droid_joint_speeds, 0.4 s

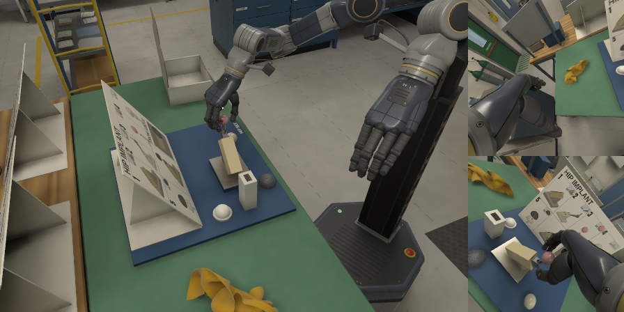R joints 68 57 -67 96 45 -77 19, 535 -355 181, 0 1 -100, 100 -10 0, 44, tips 15 17 124, 23 76 125, 7 76 125, -10 40 66, -22 39 59. L joints 20 89 -59 82 52 -98 48, 587 84 365, 0 0 -100, -100 0 0, 96, tips 15 12 123, 21 -106 124, 4 -106 125, -13 -107 122, -28 -104 102. Torso joints 714. Base. Camera 1101 237 797, -52 -52 -67, -68 73 -3

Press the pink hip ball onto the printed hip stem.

[0.00, 0.05, 0.05, -0.02, 0.06, -0.03, -0.03, 0.54, 0.000, 0.000, 0.000, 0.000, 0.000, 0.000, 0.000, 0.000, 0.000, 0.000, -0.002, 0.001, 0.000, 0.000, 0.000, 0.00, 0.00, 0.00, 0.00, 0.00, 0.00, 0.00, 0.00, 0.000, 0.000, 0.000, 0.000, 0.000, 0.000, 0.000, 0.000, 0.000, 0.000, 0.000, 0.000, 0.000, 0.000, 0.000, 0.000, 0.000, 0.000, 0.000]
